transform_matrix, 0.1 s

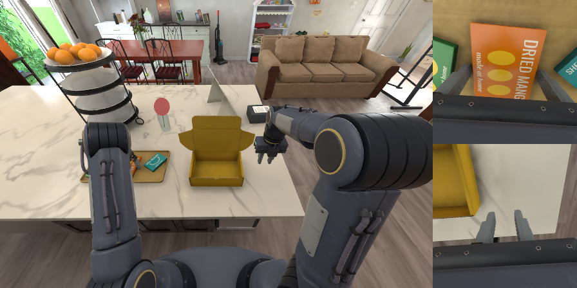R 463 -201 161, 0 0 -100, 1 -100 0, 30. L 535 455 19, 0 0 -100, -2 -100 0, 109. Base. Head 0 46. Camera 54 1 683, 70 0 -72, 0 -100 0
right matrix: 1.000 0.005 0.005 0.463 0.005 -1.000 0.004 -0.201 0.005 -0.004 -1.000 0.161; gripper: 0.030
left matrix: 1.000 -0.023 0.001 0.535 -0.023 -1.000 -0.001 0.455 0.001 0.001 -1.000 0.019; gripper: 0.109
base: 0.000 0.000 0.000
head: -0.001 0.800

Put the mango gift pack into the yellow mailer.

left matrix: 1.000 -0.023 0.002 0.535 -0.023 -1.000 -0.001 0.455 0.002 0.001 -1.000 0.019; gripper: 0.087
head: -0.002 0.800
